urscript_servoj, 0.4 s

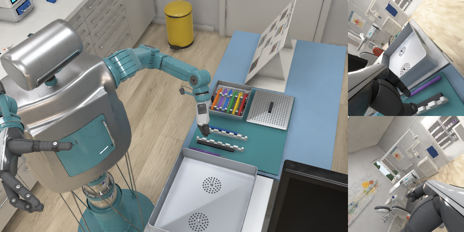R joints 124 38 -65 109 -132 96 -27, 509 -152 706, 83 55 -10, 54 -84 -11, 96, tips 15 -12 123, 21 106 124, 4 106 125. L joints -44 37 46 125 79 -65 -57, 257 440 91, 14 13 -98, -74 67 -1, 8, tips 15 -30 124, 16 -63 125, 7 -44 75. Torso joints 385. Base. Camera 947 -158 1233, -55 36 -75, 63 77 -9
servoj([2.1691, 0.6606, -1.1359, 1.9052, -2.2967, 1.6694, -0.4678]) # right
rq_move(0) # right
set_thumb([0.015, -0.012, 0.123]) # right
set_index([0.021, 0.106, 0.124]) # right
set_middle([0.004, 0.106, 0.125]) # right
servoj([-0.7737, 0.6541, 0.7981, 2.1837, 1.3792, -1.1305, -0.9901]) # left
rq_move(234) # left
set_thumb([0.015, -0.030, 0.124]) # left
set_index([0.016, -0.063, 0.125]) # left
set_middle([0.007, -0.044, 0.075]) # left
set_torso([0.385])
set_base([0.000, 0.000, 0.0000])

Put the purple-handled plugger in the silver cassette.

servoj([-0.5935, 0.8787, 0.5444, 1.9969, 1.5503, -1.2112, -1.1006]) # left
set_thumb([0.016, -0.030, 0.124]) # left
set_middle([0.007, -0.043, 0.075]) # left
set_base([0.000, 0.000, 0.0001])
